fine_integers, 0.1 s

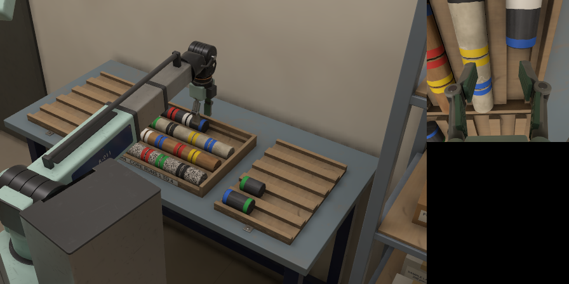R 164 -684 79, 0 0 -100, 11 -99 0, 54. Base. Camera -827 426 1082, 52 -61 -60, -76 -65 1
16413,-68425,7908,31363,1798,37,5393,0,0,0

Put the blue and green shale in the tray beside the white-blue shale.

9500,-64283,8127,31372,1789,21,5757,-9,0,1
